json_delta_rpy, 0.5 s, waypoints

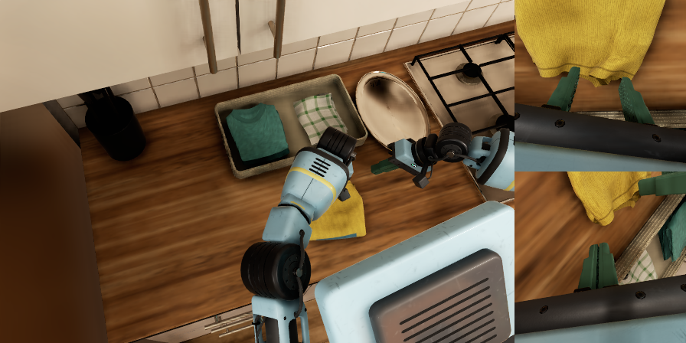R 587 -163 990, 23 57 -79, 31 73 61, 0. L 592 -10 977, -1 0 -100, 25 97 0, 52. Base. Camera 251 277 1944, 40 -13 -91, -29 -96 1

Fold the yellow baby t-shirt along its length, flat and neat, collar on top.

{"right": {"position": {"x": 0.0, "y": -0.1, "z": -0.2}, "rotation": {"roll": 0.1, "pitch": 0.1, "yaw": 0.0}, "grip": 0.05}, "left": {"position": {"x": -1.0, "y": -6.3, "z": -39.8}, "rotation": {"roll": -0.1, "pitch": 0.0, "yaw": 0.0}}}
